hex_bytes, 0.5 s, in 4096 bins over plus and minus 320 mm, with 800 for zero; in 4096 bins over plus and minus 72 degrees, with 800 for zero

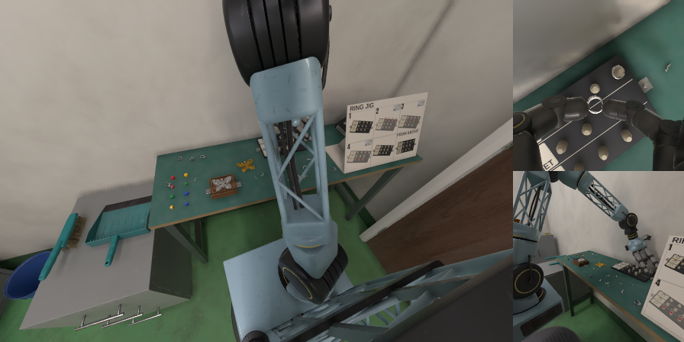R 179 561 752, 20 92 34, 93 -7 -36, 15, tips 0 -24 157, 30 117 164, 0 14 161, -30 113 167. Camera 625, 0 77 64, 100 0 0

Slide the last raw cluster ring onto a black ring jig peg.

81C7F28BE800800800ECC8007F78088008097F68008008008008157F1
